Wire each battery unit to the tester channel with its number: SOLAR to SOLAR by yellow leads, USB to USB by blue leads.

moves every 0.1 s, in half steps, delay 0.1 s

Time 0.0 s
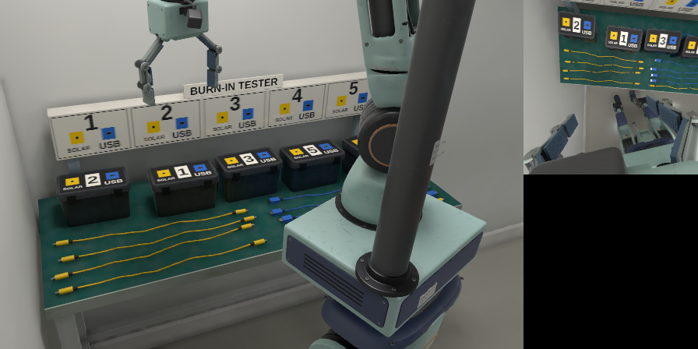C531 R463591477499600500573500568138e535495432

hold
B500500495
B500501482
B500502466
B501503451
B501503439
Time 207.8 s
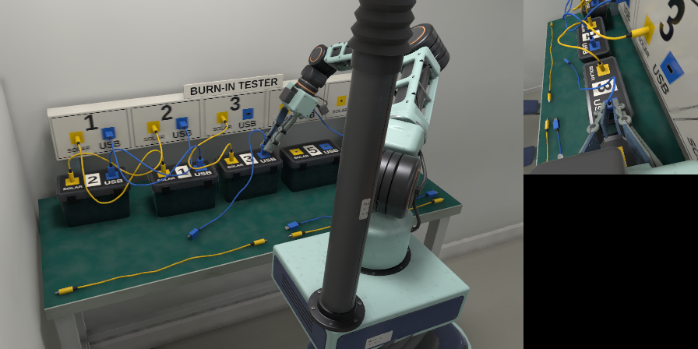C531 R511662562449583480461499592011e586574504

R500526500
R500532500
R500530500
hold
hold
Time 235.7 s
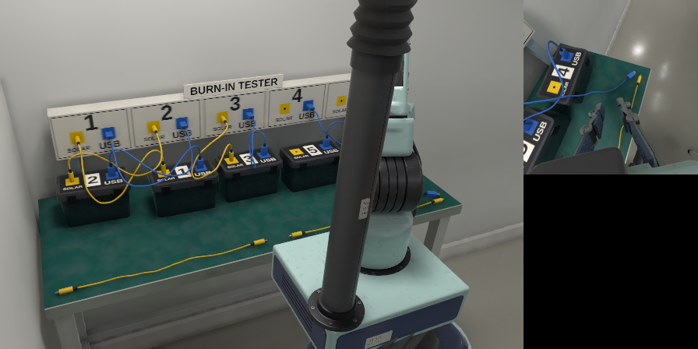C531 R599656546532588535580495440030e552528470

R564510512506568494500
R564514512506568494500
R564518512504568496500
R562528510504562496500
R565556507504552496500
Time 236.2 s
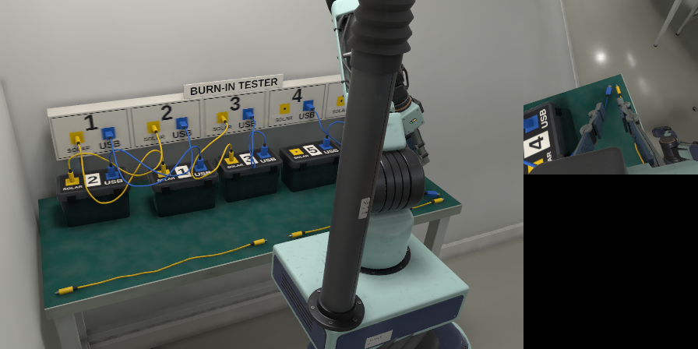C531 R615659549550585515533497406030e541542488

R558580506503536497500
R534594511503516500500
R507590518
R496568527501498499500
R495546528
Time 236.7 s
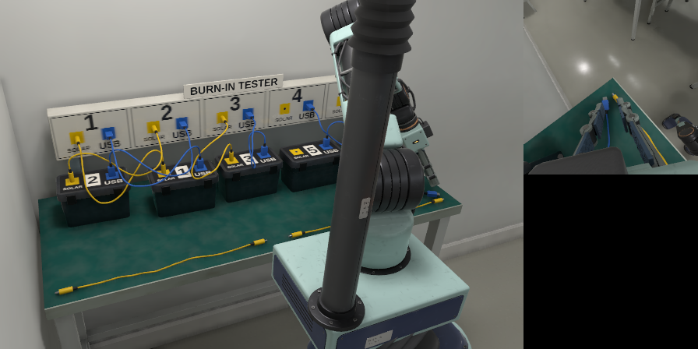C531 R628679552553585498498499400030e545563505

R497520517
hold
hold
hold
hold
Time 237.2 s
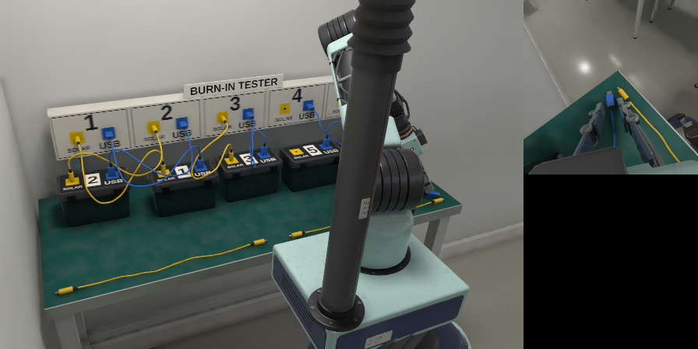C531 R627685556554584499499499400030e545569508

hold
R500498500
hold
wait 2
R507508501501500501500
R513516501
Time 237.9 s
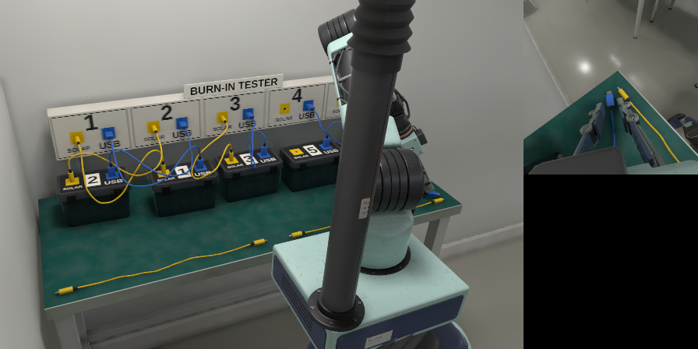C531 R627685556554584499499499400030e545569507

R516522501
R513524501
R511522500
R508516500
hold
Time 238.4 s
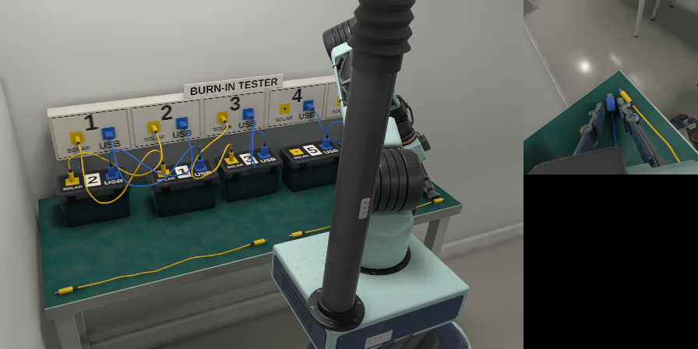C531 R630690557553585499499500400030e549573509

R501504499
R501504499500500500470
hold
R501504499
hold
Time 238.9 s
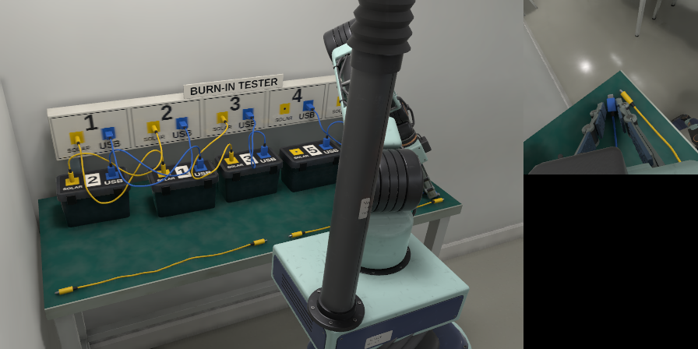C531 R631691557553585500499501400019e549573510

hold
hold
hold
hold
R504476490
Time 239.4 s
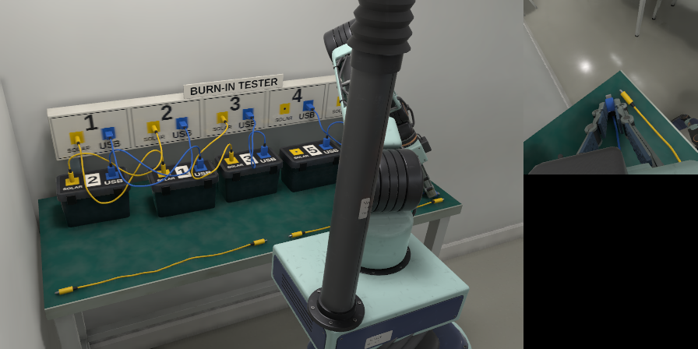C531 R631691557553585500499500400017e549573510

R507446479
R508418466
R508406457499498501500
R501392476499486501500
R489388500500472500500e504406432
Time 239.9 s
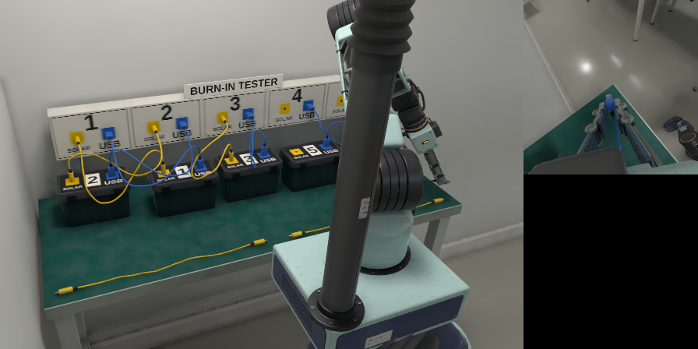C531 R633676550553585501500501400017e548559503

R476398522500454500500
R471418533499442501500
R465430544500434500500
R464436549500434500500
R461440552501432501500
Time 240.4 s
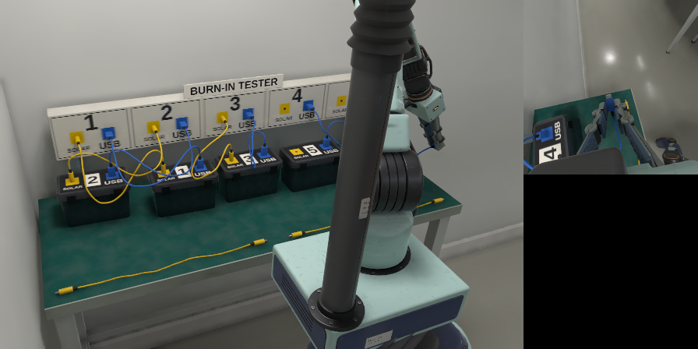C531 R626649557546585526549500413017e553537483

R460444556500432503500
R460448559500432503500
R456452563500432503500
R456464566501432501500
R453474569503432503500
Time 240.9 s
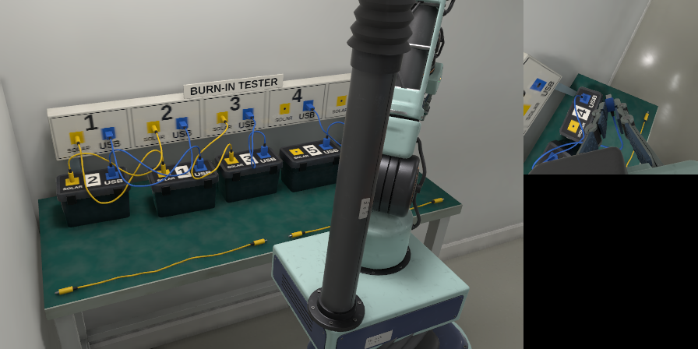C531 R616636570525585546588500452017e571529469

R452490573501432504500
R452504573501434504500
R450520577503432503500
R453530577503436503500
R458538576503452503500
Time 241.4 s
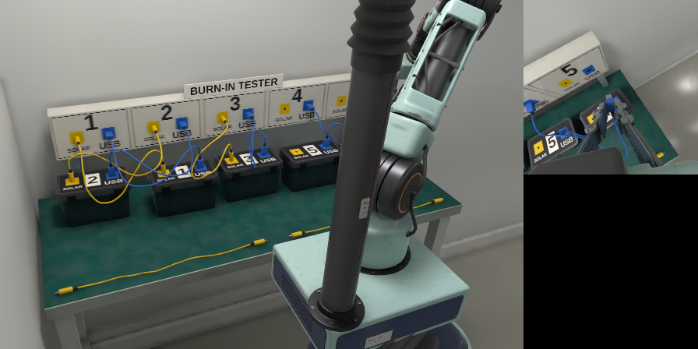C531 R601634591489585551598501519017e592540474

R464540569501472501500
R471532553501486499500
R481524537
R490514519
hold
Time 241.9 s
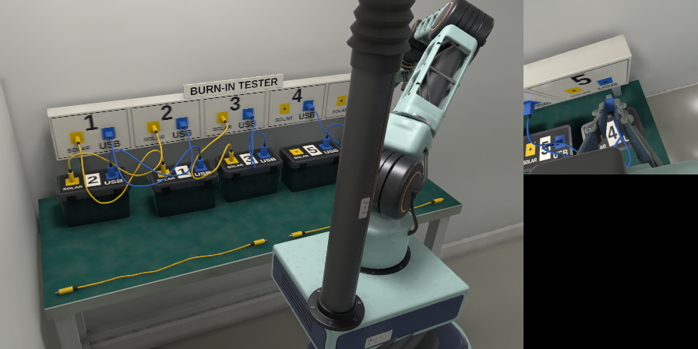C531 R594642605479585548592501539017e597557488

hold
hold
R497498511
R493498521499498499500
R491500524
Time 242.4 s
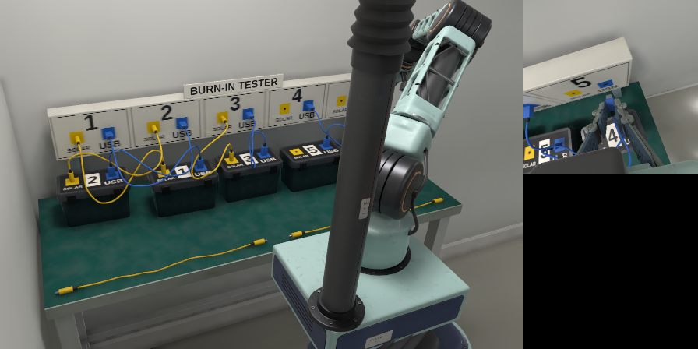C531 R593642607479585549592501538017e597558489

R489500523
R493500519
R493502516
R495500514
R495500514
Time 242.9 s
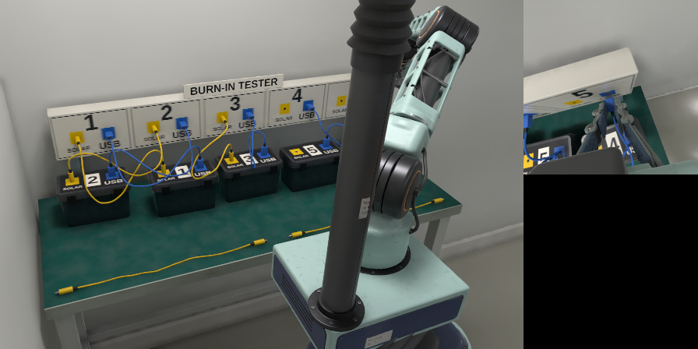C531 R591643613479585548592500539017e594563494

R496500513
R495500517
R491500524
R488502533
R485502538
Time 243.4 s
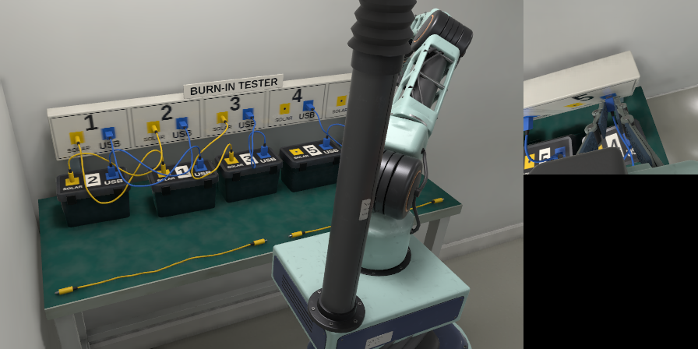C531 R590642614479586546592501540017e592566497

R484502543
R487502537
R486502534
R493502521
R499502504
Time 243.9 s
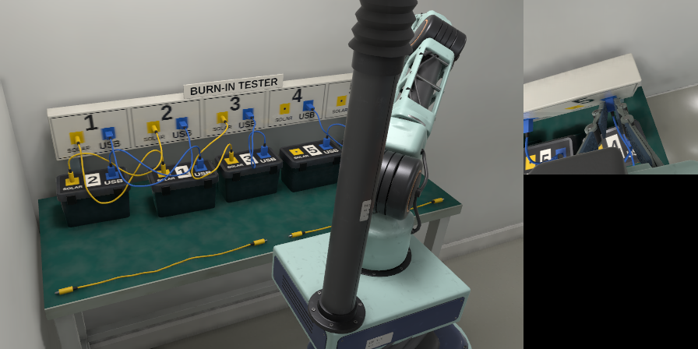C531 R590642615480587545592501539017e590568499

R501502499
R501500496
hold
hold
R501500496500500500513
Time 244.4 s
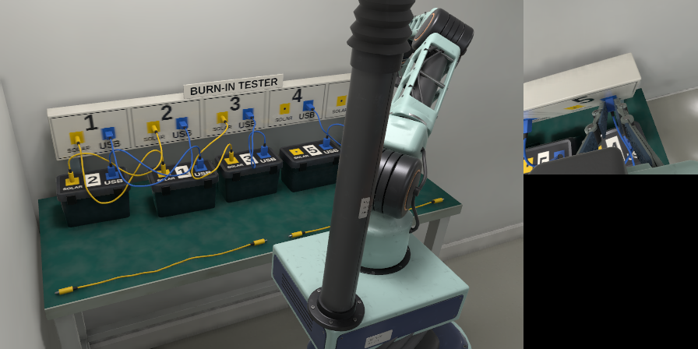C531 R590643615479585548592500539017e593564496

hold
R501498499
hold
R501496499
R510474479
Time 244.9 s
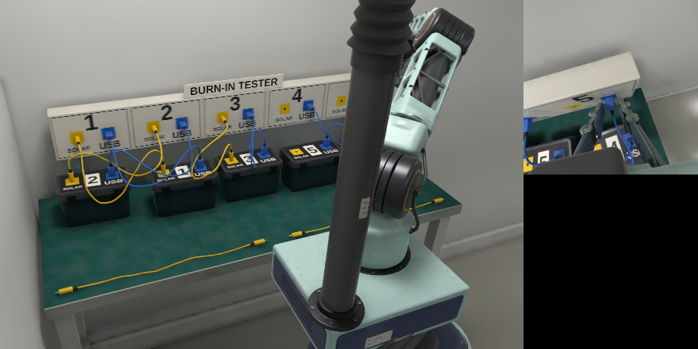C531 R590642614479585548592500539030e593564496

R519452454499498499500
R533450423493490487500
R541466400487480473500e503432439
R541480395479470461500
R541490397475462451497
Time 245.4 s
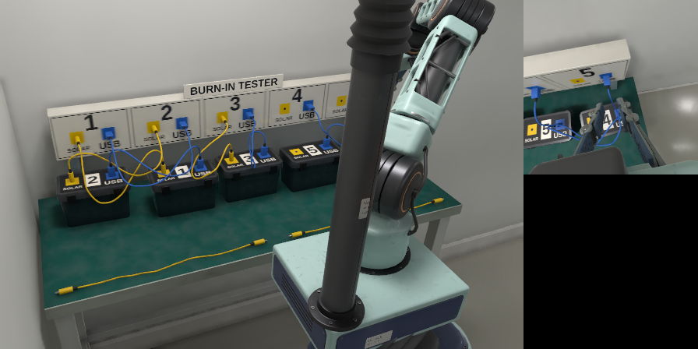C531 R598633596487590541587491548030e595551485

R535498403474458447500
R535502403474458447500
R536506402472460445500
R535512400472460445500
R535524403472458445500
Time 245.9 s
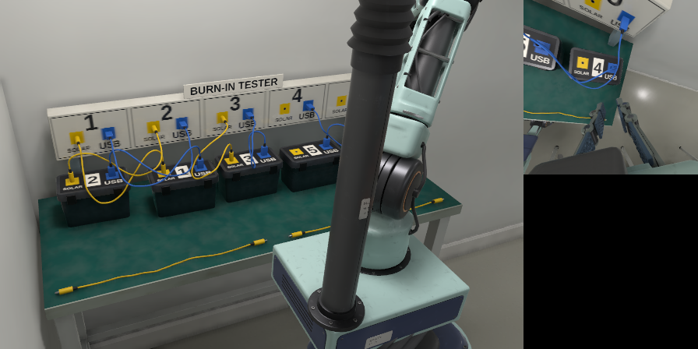C531 R608633570522595522553470579027e584536474

R535534406472458445500
R530554415472460445500
R524572426472462445500e464506523
R519592443472460445500e471528556
R515604462474460447500e470552585
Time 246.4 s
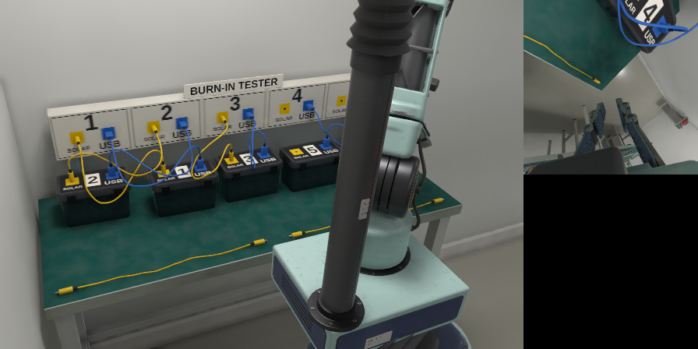C531 R616647547560578516504477597027e571531471

R515612479476462450500e474580605
R520616488479466455500e482602611
R527614498487478473500
R533608504494490489500
R531580508
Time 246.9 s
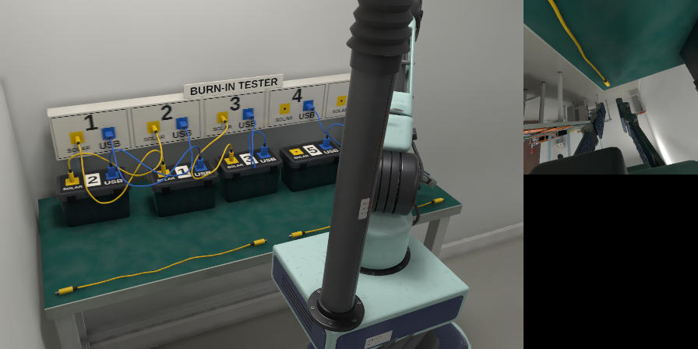C531 R622677543580555524472499596027e566552497

R523556508500498500500
R511530505
hold
hold
hold
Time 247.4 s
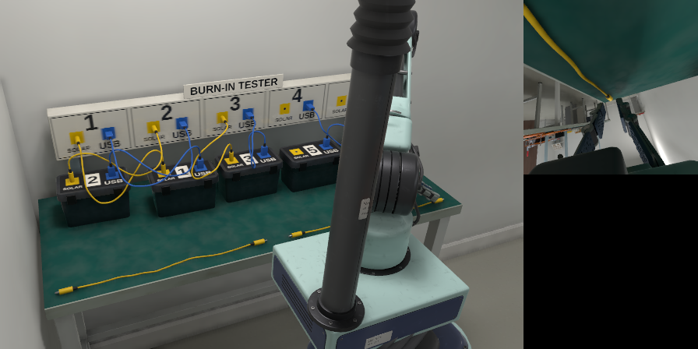C531 R626687545580555525471499596027e569564504

R509508503499502499500
R518516504
R524522504499502499500
R523518505
R518516504
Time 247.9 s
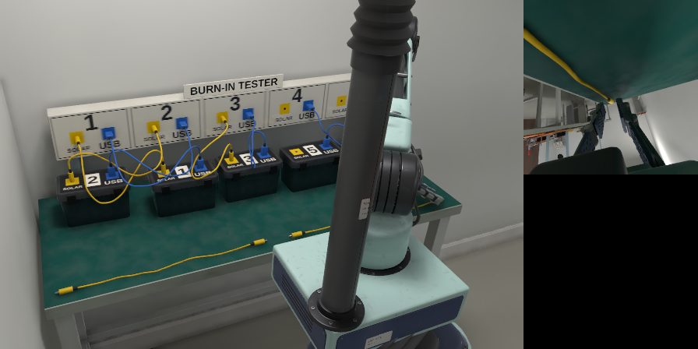C531 R630690545581554523473500596027e570567505

R513510504500500500500
R506506503
R501504501
R501504501500500500473
hold
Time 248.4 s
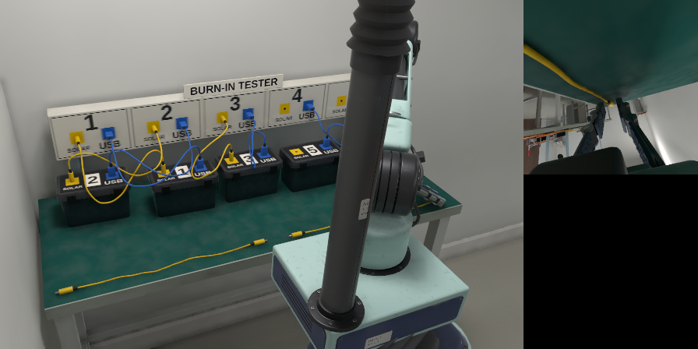C531 R632692546581554523473500596027e571570506

hold
hold
hold
hold
hold
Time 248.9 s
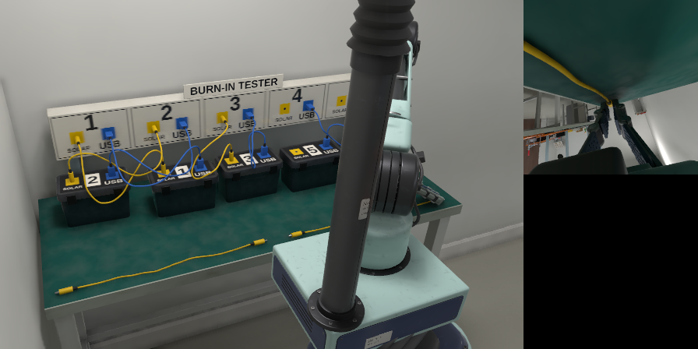C531 R633692547581554523473500596011e571570507

hold
R497472494e504472487
R493440490e499442472
R490406493500502503500e492414453
R490390493499506507500e489402437
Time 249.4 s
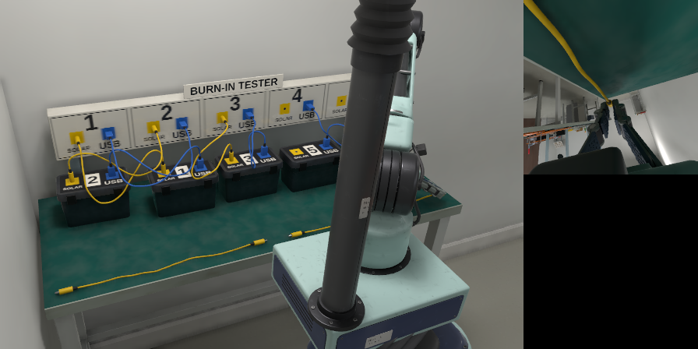C531 R632683545581555523473500596010e572564504

R491380494499516516500e494396419
R493376499500526525500e503402411
R493372504502532532500e513418409
R492376509503536537500e520440422
R483384512506540539500e521460437
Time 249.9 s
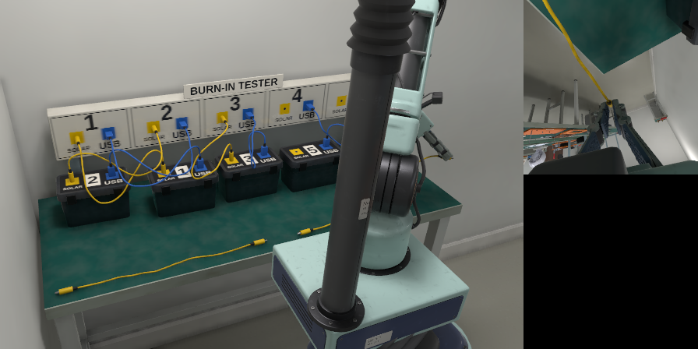C531 R629650545571570508493495600010e572538482

R468400516511544544500
R445460517518546545500
R431518517522546546500
R435550515526544545500
R444554518531542546500
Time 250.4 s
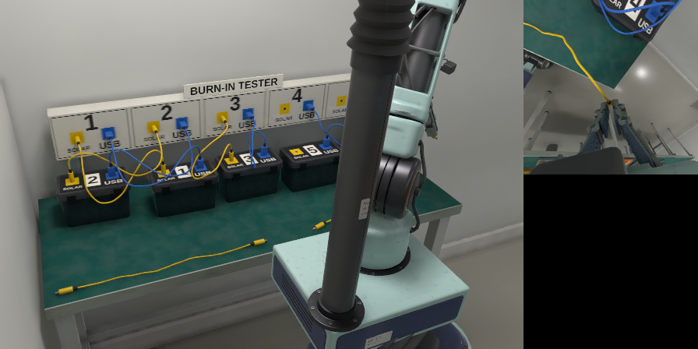C531 R617638548537593498536487592010e577533472

R451548522535540547500
R455540526535538547500
R460532530536536549500
R462528533539536549500
R465524536539534549500
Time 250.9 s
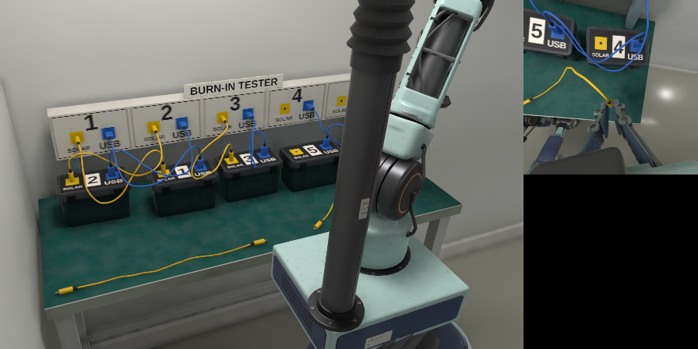C531 R605649554501598519569485571010e587534468

R460524545539530549500
R449524565532522539500
R438524585522516526500
R437520589510508513500
R443514579
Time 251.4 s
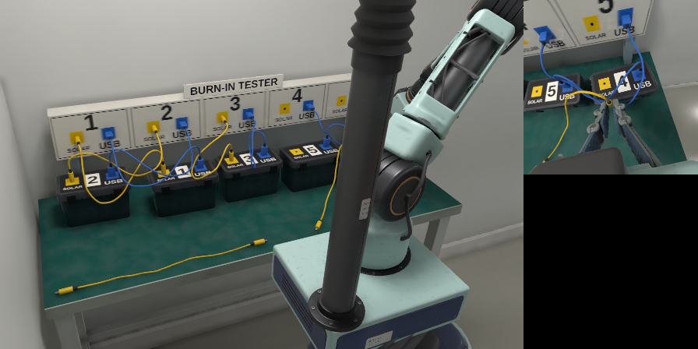C531 R593655569475584548587497549010e604543466

R456510560
R472506540
R486504520
hold
R500500500
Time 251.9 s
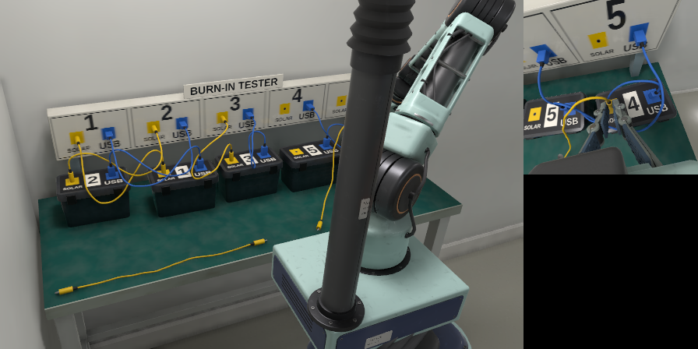C531 R583658583474583550587498548010e600548477

hold
hold
R501504499500500503500
R503508497501498504500
R504510499503498503500
R501512499
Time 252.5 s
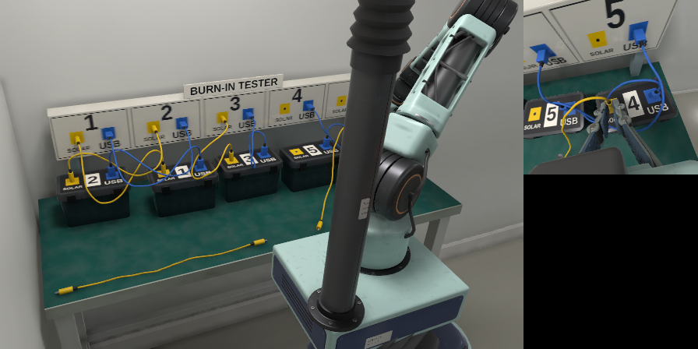C531 R583658582473582550587499549010e601549477

R499514499
R500514500
R500514500
R500516500
R500520500
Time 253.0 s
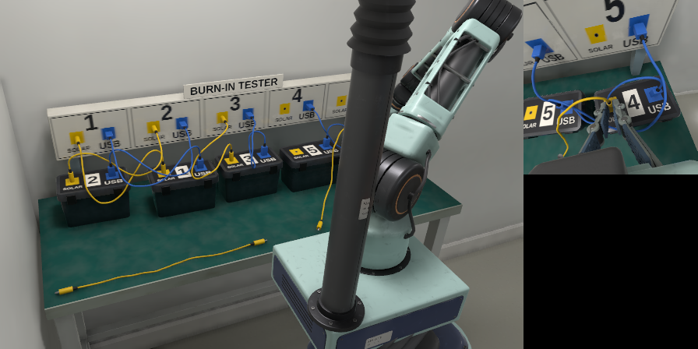C531 R583661582472581551587499549010e603551477

R500524500
R500530500
R500534500
hold
hold
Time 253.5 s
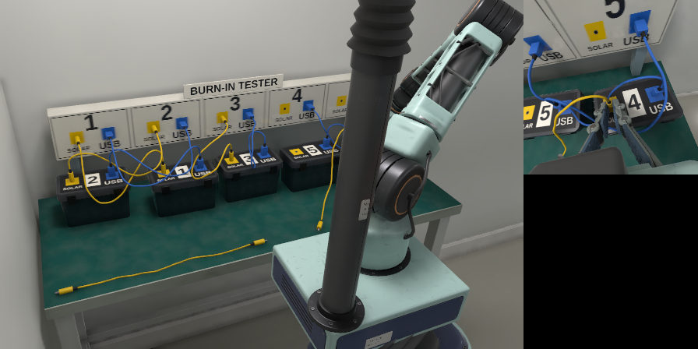C531 R583663582472580552587498549011e605553478

R501514499
R501504499
R501496499
R501492499
hold
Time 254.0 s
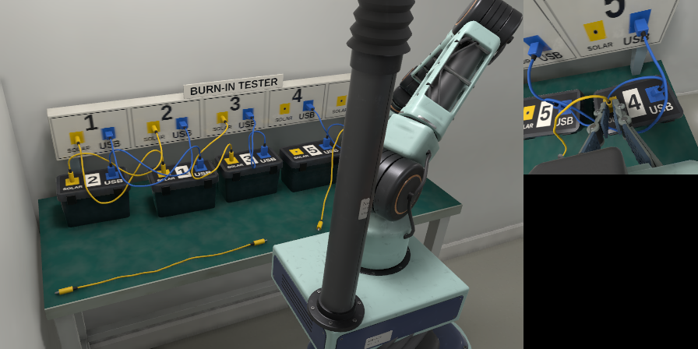C531 R583663582472581551587499549011e604552478

hold
R503492497500500500513
hold
hold
hold
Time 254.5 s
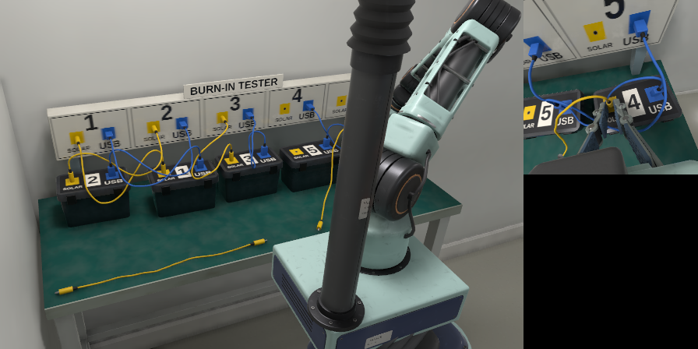C531 R584662582473582551587499549020e603551477

R503490489
R511468469
R522452446494500497500
R530454429486500492500
R530464426480500489500
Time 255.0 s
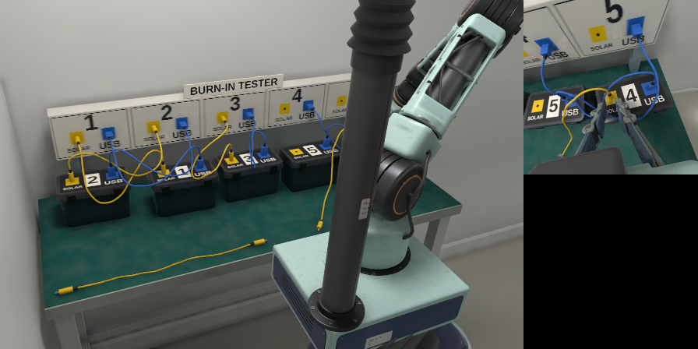C531 R586656576473583549587499549024e603545471

R527474434480500489500
R519486454484500493500
R508496480
hold
hold
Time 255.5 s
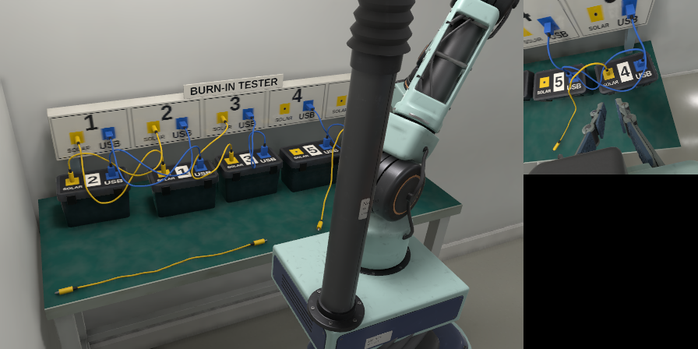C531 R592650561480590538587499549024e595536465

R500500500
R497504483500496500500
R489512456500486500500
R481514440500470503500
R475514442500450503500
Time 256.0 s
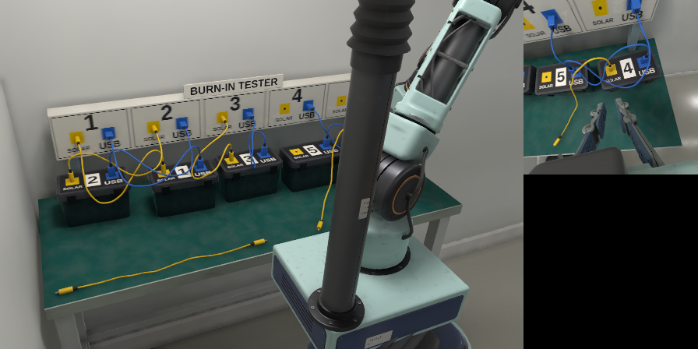C531 R591651557478590537585499553024e595535462

R471512452499438504500
R468510461500434506500
R467508462500432506500
R465508464499432504500
R461508465499432504500e530540524
